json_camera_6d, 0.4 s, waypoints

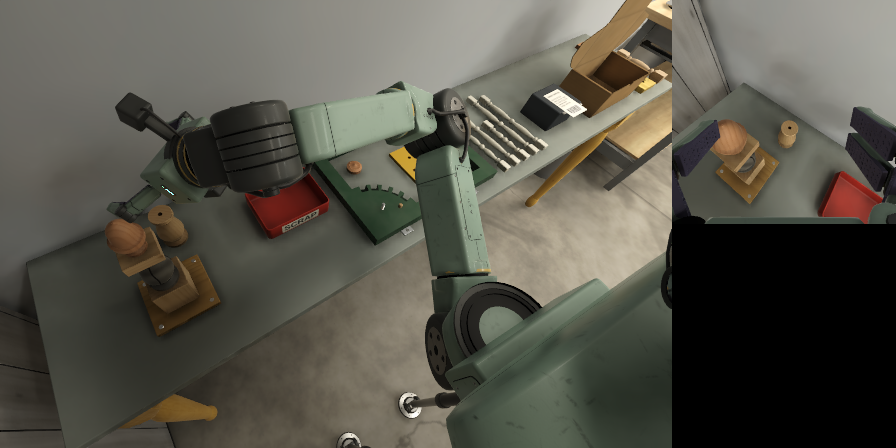R -260 -73 447, -78 -1 63, 37 -82 43, 120. Base. Camera 690, 8 -53 -85
{"arm": {"position": [-0.260, -0.073, 0.447], "rotation": [-0.513, -0.568, -0.643, 0.369, -0.823, 0.433], "gripper": 0.120}, "base": [0.000, 0.000, 0.000]}

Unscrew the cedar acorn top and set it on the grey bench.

{"arm": {"position": [-0.258, 0.003, 0.435], "rotation": [-0.713, -0.616, -0.334, 0.417, -0.756, 0.504], "gripper": 0.120}, "base": [0.000, 0.000, 0.000]}
